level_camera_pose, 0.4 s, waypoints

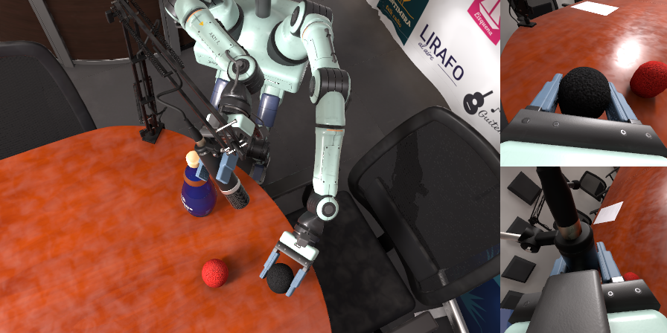R -34 797 376, -28 20 -94, -76 55 34, 44. L 124 1134 238, -50 39 -77, -80 14 59, 68. Camera 1211, 4 90 44, 100 -5 0
R492699344472520406424555534044 L531783310450539423420514559068

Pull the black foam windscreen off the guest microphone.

R492699344473521406424555534034 L532795309454541421414501550058
